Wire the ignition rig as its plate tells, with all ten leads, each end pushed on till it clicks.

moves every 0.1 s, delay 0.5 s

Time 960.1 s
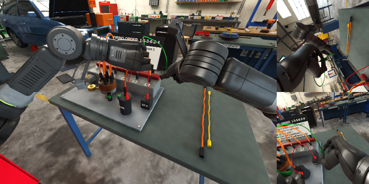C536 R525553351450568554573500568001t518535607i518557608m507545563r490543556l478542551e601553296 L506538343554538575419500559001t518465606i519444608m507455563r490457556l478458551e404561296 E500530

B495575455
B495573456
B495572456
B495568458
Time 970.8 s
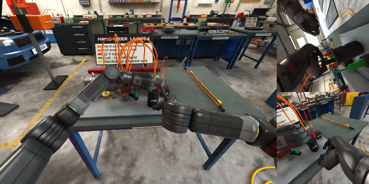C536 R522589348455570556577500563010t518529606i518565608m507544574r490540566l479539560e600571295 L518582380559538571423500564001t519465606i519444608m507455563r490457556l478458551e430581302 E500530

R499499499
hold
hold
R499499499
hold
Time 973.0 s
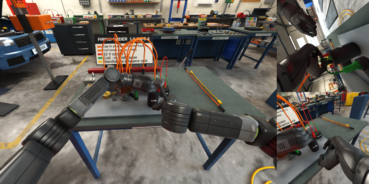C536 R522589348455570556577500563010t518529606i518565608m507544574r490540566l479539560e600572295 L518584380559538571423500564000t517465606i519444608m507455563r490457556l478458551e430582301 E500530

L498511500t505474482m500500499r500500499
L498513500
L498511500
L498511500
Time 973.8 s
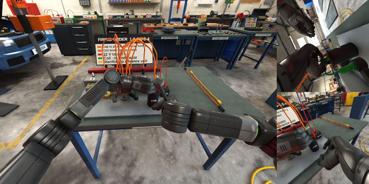C536 R522589349455570556577500563010t518529606i518565608m507544574r490540566l479539560e600572295 L518587381559537572423500564000t516464606i518444608m507455563r490457556l478458551e431584301 E500530

L500502499500500500500t502501500i500497498m500501506r500501505l500501504
L500500499t502507502i499492499m500502508r500502505l501502505
L500499498t502509502i499491500m500500503r500501504
L499497498t501508502i499492501m500500502
L496494495t500503499i500498500m499499504r500500502l500500502
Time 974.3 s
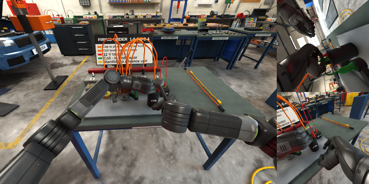C536 R522589349455570556577500563010t518529606i518565608m507544574r490540566l479539560e600572295 L518587380559537572423500564000t516464606i518444608m507455564r490457557l478458551e431584301 E500530

L493492492t500499499r500500502
L489490488r500500502l500500502e484497497
L486488486t500499500i500501500m500500501r500500502e480497496
L487488486l501500502
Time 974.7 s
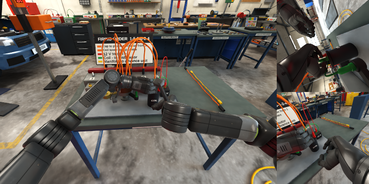C536 R522589348455570556577500563010t518529606i518565608m507544574r490540566l479539560e599571295 L518587380559537571423500564011t518472607i517435608m507457570r490459562l479461556e430584300 E500530

L490491488
L494494493r500501501
hold
hold
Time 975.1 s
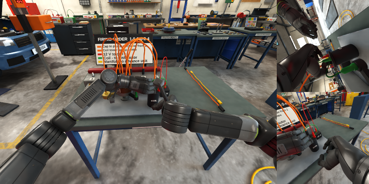C536 R522589348455570556577500563010t518529606i518565608m507544574r490540566l479539560e600571295 L514584376559537572423500564010t518471606i518435607m506456574r490459564l478461558e424584299 E500530

hold
hold
R501497498499498499500t500502500i500497500 L500492498t500498500i500502500
R504494497498495497500t500505498i500496498m500500499r500500499l500500499 L499483497t500495498i500504498m500500499r500500499l500500499
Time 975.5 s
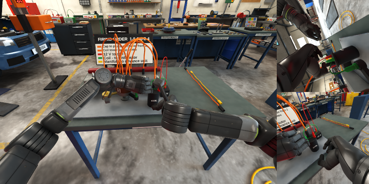C536 R522589348455570556577500563010t518529606i518565608m507544574r490540566l479539560e600571295 L511581373559537572423500564010t518471607i518435608m506456574r490460566l479461560e420584298 E500530

R508490495496491494500t500502500i500498500m499500500r500499500l501500500 L497469496500500500500t500498500i500502500m501500500r500500501l500501500
R511487492494487492500t500504498i501496498m500500499r500500499l500500499 L496458494t500495498i501505498m500500499r500500499l500500499
R513483490492483491500t501509496i502491496m500500497r500500497l500501498 L495446493t501490496i502510496m500500497r500500497l500500498e497470508
R515482489491481490500t500500499i500498500m500499500r500501500l500501500 L494441492t500500499i500502500m499500500r500499500l501500500e497465508
R515481489491479489500t500496502i499504502m500500501r500500501l500500501 L493441489499500501500t500505502i499496502m500500502r500500501l500500501
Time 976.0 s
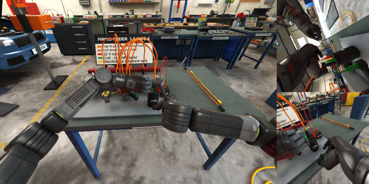C536 R523588348454571553575499566007t518531606i518563607m507544574r490540566l478539560e601570294 L511578372559537572423500564007t518469606i518437607m506456574r490460566l479461560e420582298 E500530

R515481490492479488500r500500502 L491449484497499502500m500500502r500500502
R514481490493480488500e515480487 L487464474494499504500m500500501
R514481489494480487500 L483478464491498507500
R514482489496480486500 L479493454488497509500
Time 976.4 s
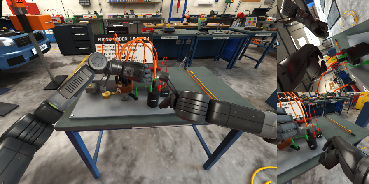C536 R528583344455582536559498580000t518538603i519556605m506544572r490540564l478540558e609564289 L510558370559537572423500564000t518462603i519444605m506457572r490460564l479461558e418571301 E500530

R514482489497480486500 L476503449486496511500e470486486
R514482489497480486500 L475509447484496512500e469486484
R513482489497481487500 L477509448484496511500
R511486491498484489500 L481508455486497510500
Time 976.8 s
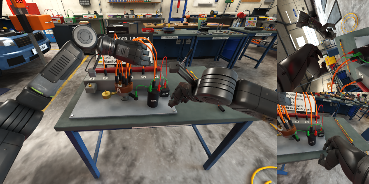C536 R534576339463592515534498594006t518532606i518563607m506544574r490540566l478539559e616555284 L505543360555546569422500562006t518469606i518438607m506457574r490460566l478461560e413560300 E500530

R508489493499488491500 L485506465490498508500
R505494496499493495500 L490503478493499505500
R502497498499496497500 L495502489
R501498499 L498500495498500501500
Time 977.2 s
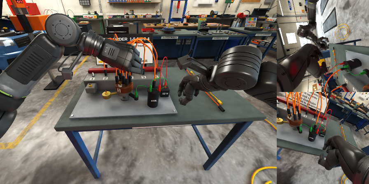C536 R541570335479598503506498600007t518532606i518563607m506544574r490540566l478539559e619550280 L495546339543567560418501557007t518469606i518438607m506457574r490460566l478461560e402555294 E500530

hold
hold
hold
B500498501
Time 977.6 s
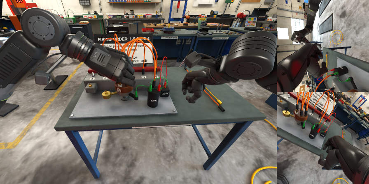C536 R544567333488599499494500600007t518532606i518563607m506544574r490540566l478539559e619549280 L490549329536576554417500555007t518469606i518438607m506457574r490460566l478461560e398553292 E500530

B502494502
B504488505
B507481507
B509473510
B511466512
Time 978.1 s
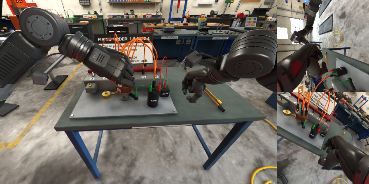C536 R544567333488599499493500600007t518532606i518563607m506544574r490540566l478539559e620549280 L490549329535577553417500555007t518469606i518438607m506457574r490460566l478461560e398553292 E500530

B512461515
B514456516
B516451518
B518446520
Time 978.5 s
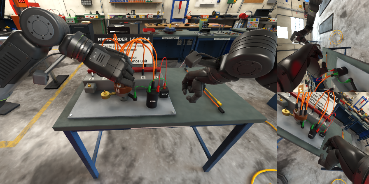C536 R544567334488599499493500600007t518532606i518563607m506544574r490540566l478539559e620549280 L490549329536577553417500555007t518469606i518438607m506457574r490460566l478461560e399553292 E500530

B520442523
B522438524
B522435525
B523432526
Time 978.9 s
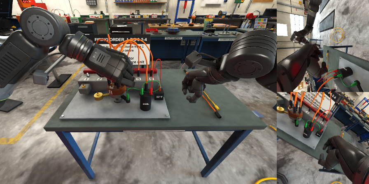C536 R544567334488599499493500600007t518532606i518563607m506544574r490540566l478539559e620549280 L490549329536577553417500555007t518469606i518438607m506457574r490460566l478461560e398553292 E500530

B524430527
B524429527
B524428527
B525428527
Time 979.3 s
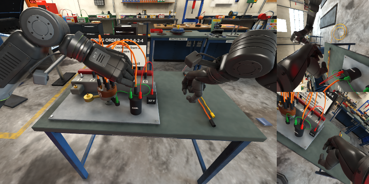C536 R544567334488599499493500600007t518532606i518563607m506544574r490540566l478539559e620549280 L490549329536577553417500555007t518469606i518438607m506457574r490460566l478461560e398553292 E500530

B525428527
B524430527
B523432526
B522435524
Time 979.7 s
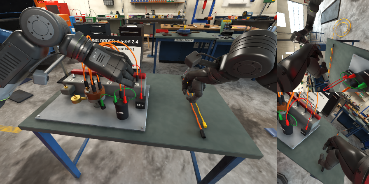C536 R544567334488599499493500600007t518532606i518563607m506544574r490540566l478539559e619549280 L490549329535577553417500555007t518469606i518438607m506457574r490460566l478461560e398553292 E500530

B521438523
B520442522
B518445521
B516450519
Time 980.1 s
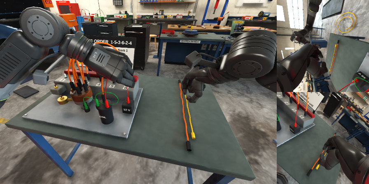C536 R544567333488599499493500600007t518532606i518563607m506544574r490540566l478539559e619549280 L490549329535577553417500555007t518469606i518438607m506457574r490460566l478461560e397553292 E500530

B515456517
B513462515
B511467513
B508473510
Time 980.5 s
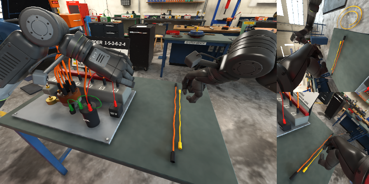C536 R544567333488599499493500600007t518532606i518563607m506544574r490540566l478539559e619549280 L490549329535577553417500555007t518469606i518438607m506457574r490460566l478461560e397553292 E500530

B507480507
B504487505
B502493503
hold
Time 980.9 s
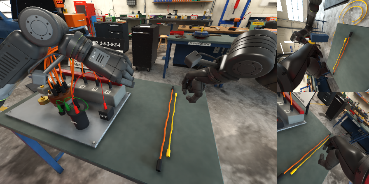C536 R544567333488599499493500600007t518532606i518563607m506544574r490540566l478539559e619549280 L490549329535577553417500555007t518469606i518438607m506457574r490460566l478461560e397553291 E500530

hold
R499499499
hold
hold
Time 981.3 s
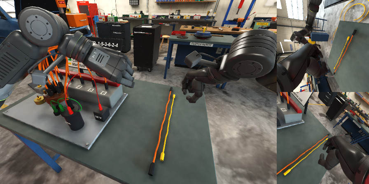C536 R544567333488599499493500600007t518532606i518563607m506544574r490540566l478539559e618548279 L490549329535577553417500555007t518469606i518438607m506457574r490460566l478461560e397553291 E500530

hold
hold
R500502504501497498500 L503504498497499502500
R502506511501493495500 L509510497494498504500
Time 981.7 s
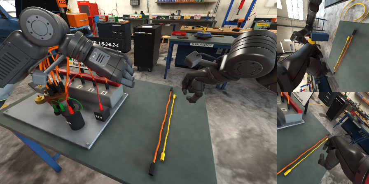C536 R544567333488599499493500600007t518532606i518563607m506544574r490540566l478539559e619549280 L490549329535577553417500555007t518469606i518438607m506457574r490460566l478461560e398553292 E500530

R505512523502486491500 L518520496488497507500
R507518533504481487500 L526528495483496510500
R508523542506476484500 L532536494479495513500
R509525546507473482500 L535541493476495515500
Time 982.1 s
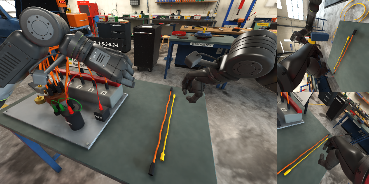C536 R544567334489599500492499600007t518532606i518563607m506544574r490540566l478539559e619549280 L491550329535578552416500555007t518469606i518438607m506457574r490460566l478461560e398553292 E500530

R509526548509471482500 L537544492474494515500e546503519
R510526548511471483500e492510508 L537544492474494514500e547507516
R510526547514471485500e493511506 L537543492474494513500e549511513
R510527547515471486500e494514505 L536543492474494512500
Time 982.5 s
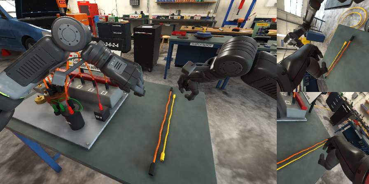C536 R547574347506600504468498595007t518532606i518563607m506544574r490540566l478539559e617552283 L500561327521591535414501550007t518469606i518438607m506457574r490460566l478461560e408552298 E500530

R509527546516472487500e493517506 L534543492475494512500
R509528546517473489500e492519506 L531544492477495511500
R509527542516477493500 L524540490482496510500
R508528536514481496500 L515538488488497509500
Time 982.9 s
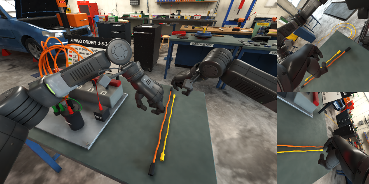C536 R552585368524594524432499574007t518532606i518563607m506544574r490540566l478539559e613556287 L514580322500600498410500543007t518469606i518438607m506457574r490460566l478461560e428555305 E500530

R507530527510488501500 L505534487495498508500
R505531520507494504500 L498532486500499507500
R505529515505498506500 L495527487502499506500
R503524511504499506500 L495521489502500505500e498505499
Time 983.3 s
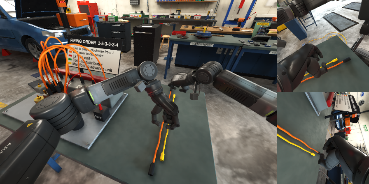C536 R555597388524582552410498544007t518532606i518563607m506544574r490540566l478539559e609563289 L527598318485593466407499537007t518469606i518438607m506457574r490460566l478461560e447563306 E500530

R503517506502500504500 L497513493502500503500
R501509503501500502500 L499506496502500502500
R500503501501500501500
hold
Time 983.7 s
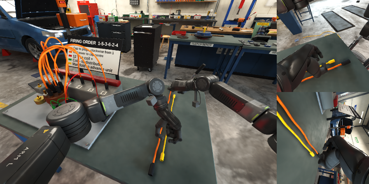C536 R558609398514577563406491533007t518532606i518563607m506544574r490540566l478539559e605573290 L527611313476589462407490535007t518469606i518438607m506457574r490460566l478461560e449570306 E500530

hold
hold
L499499499
L498499499
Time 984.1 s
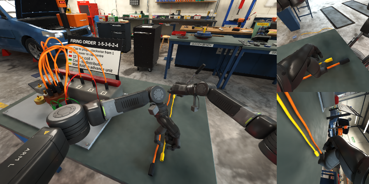C536 R559615400511576564406486532007t518532606i518563607m506544574r490540566l478539559e603577290 L527615311473589463407486535007t518469606i518438607m506457574r490460566l478461560e449570306 E500530

R498498498
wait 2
R499498499
hold
R499499499 L499500499
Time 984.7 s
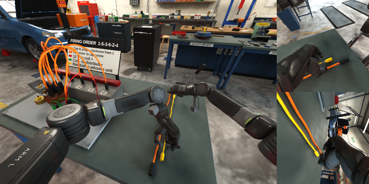C536 R559615400511576564406486532007t518532606i518563607m506544574r490540566l478539559e603577290 L526615311473589463407486534007t518469606i518438607m506457574r490460566l478461560e449570306 E500530

R499503499 L499504499
R499509499 L499509498
R498514499 L499514498500500499500
R498515499t500503500i500498500 L499516498t499497500i500502500
R498513499t499505500i500496500 L498515499t500495500i501504500
R499511499i500496500 L499511499i501504500
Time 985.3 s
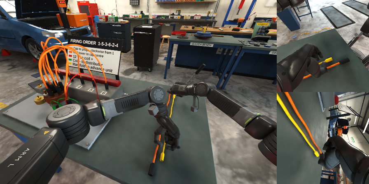C536 R558615400511576564406486532007t518532606i518563607m506544574r490540566l478539559e603577290 L526616311473589463407486534007t518469606i518438607m506457574r490460566l478461560e449571306 E500530

R500507498t500503500i501496500 L499506499500500500500t500497500i500505500
Ri500495500 L499503498i500504500
R499501499 L499501499t500499500i500505500
R499501499t501497500i500499500 Lt500498500i501504500
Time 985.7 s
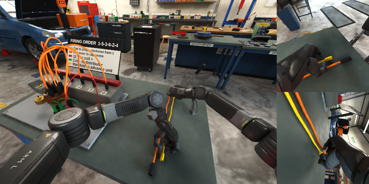C536 R558621400511576564406486532003t518534606i518561607m506544574r490540566l478539559e602580290 L526622311474589463407487534004t517467606i518439608m506457574r490460566l478461560e449574305 E500530

Rt502508495i502490494m500500499r500500499l501500499 Lt500497500i501504500
Rt503518488i504481487m500500497r500500497l501500497 Li501505500
Rt505525483i506476481 Lt499495499
Rm500500497r500500497 Lt500494497i500505497
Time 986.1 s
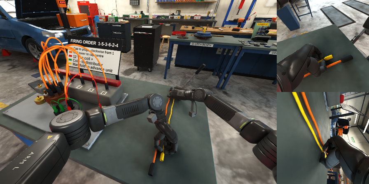C536 R558623400510576564406486532000t516537606i518557608m506544574r490540566l478539559e601581290 L526624311474589463407487534000t518464607i519444608m506457574r490460566l478461560e449576305 E500530

Rm500500497r500500497l501500498 Lt502483489i503515489m500500497r500500497l501500498
Rm500500497l501501498 Lt503474481i505523481
Rm500500497r500500497l501501498 Lt504473479i506524479m500500497r500500497l501499497
Rt505523484i506477482m500500497r500500497l500500498 Lm500500497r500500497
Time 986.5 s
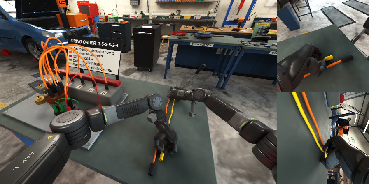C536 R558623400511576564406486532000t517538604i519554607m507544571r490540563l479539557e601582290 L526624311474589463407487534000t518463608i519446609m506457574r490460566l478461560e449576305 E500530

Rm500500497l500500498 Lm500500497r500500497l501500498
Rm500500497r500501497l500500498 Lm500500497r500500497l500500498
Rm500500497 Lm500500497r500500497l500500498
R499499499499500500500m500501498l500501499 L499500499m500500497l500500498
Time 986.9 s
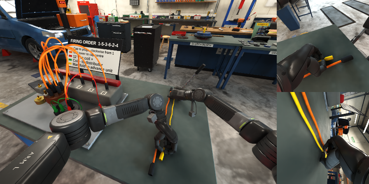C536 R558623400511576564406486532000t517539604i519555607m507544568r490540561l479540555e601582290 L526624311474589463407487534000t518461606i519447608m506457571r490460563l479461557e449576305 E500530

R499497499498500500500r499501499l500501499 L499498499502500500500i506525479m500500497r500499497l500499498
R498492499495499501500t505524483m500501499 L499493498505501498500m500500497l500499498
R498486497490499502500t504522485i505477483r499501499l500501499e494486509 L499487498509501496500t504475481i506524481l500499498
R497480494484498503500t504519488i505480486m500501499r500501499e489478514 L498482497513501492500t503479485i505521485m500499498r500499498l500499498e479487504
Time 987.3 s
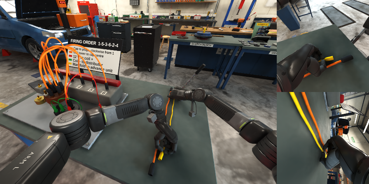C536 R558623400510576564406486532000t517539604i519555607m507544564r491541557l479540552e601582290 L526624311474589463407487534000t518461607i519446608m506456568r490460560l479460555e449576305 E500530

R495478491477498503500t503515492i504484490m500501498r500501498l500501498 L497480496518502488500t502482488i504517488m500499497l500499498
R493475487472498504500t502512494i502487493 L496477495523502485500t502485490i504515490m500499498
R491472482469499504500t503513493i503486491m500499500r500502499 L496473493526502483500t502486491i503514491m500499499r499499499
R490468477468502506500t503516490i504483489m500499501r500501500l500500501 L496466492528501482500r499498500
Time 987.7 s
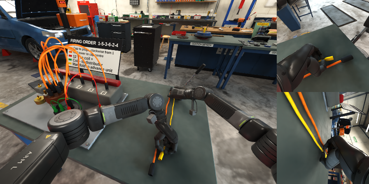C536 R558621400509581558406487532000t517539605i519555607m507545563r490542556l478541551e600579292 L526622311476592469407487534000t518461607i519446608m506456564r490459557l478459552e446574305 E500530

R488463471470505507500t503519488i503481486r500501501 L496459490529501483500m500500501
R488458468473507509500t504522486i505479484m500500501 L496452488530501486500
R489454465475510510500t505524483i506477481 L496446487530500488500l500500501
R487454464477512511500t505526481i506475479 L492445489528499489500t502485490i503515490
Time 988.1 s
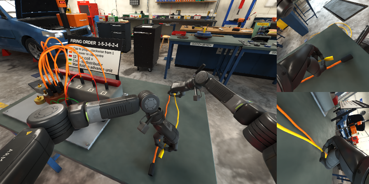C536 R556613394504597525406495534000t517538606i520554608m507546561r490543554l478542549e590568300 L526614310494600500406495534000t518461607i519447608m506455561r490458555l478458550e432569305 E500530

R487455464479513511500e526492489 L484449494525498491500e477475492
R482457467482516512500e531495485 L474455501520498493500t502482488i504517488e469478488
R476460469485521511500 L463462508515498495500t503480486i504519486
R469465471488526510500 L454468513511498497500t503477483i505521483
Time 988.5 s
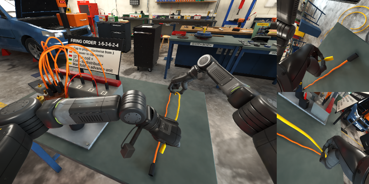C536 R552597381492599486410499544000t517539606i519554608m507545562r490544556l478542551e586559303 L526595308514590541406500534000t518461607i519447608m506455562r490457556l478458550e421560303 E500530

R463467472491532508500t505524482i506476480 L448470516509497498500t503478484i505521484
R460470473493534508500t504520486i505479484m500500499r500500499l500500499 L448471516508497498500
R459472474496533508500t503517489i504482487 L450473515507497498500t504475481i506523481
R460473475497533507500t503516491i504483489 L452475515507497498500t504473479i506525479
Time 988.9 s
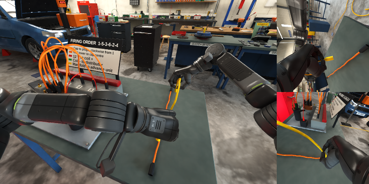C536 R544579366471590467423499564000t517539606i519555608m507545562r490544556l478542551e599556297 L516575309522572566405500531000t518461607i519447608m506455562r490457556l478458551e408551298 E500530

R460474475497532507500t503515491i503484489e506476493 L452476516507497498500t504476481i506523481l501500500
R462474476498531508500t503518489i504482487m500500501l501500501 L454476516507497499500t503480485i505520485m500499498r500499498l500499499
R461475476499532508500t504520486i505480484r500500501e486482510 L454475516507497499500t502484489i504516489l500499498e475500463
R461473476500533508500t504524483i505477481e473482520 L454474516507498498500t502487491i503514491m500499499l500500499e478500462
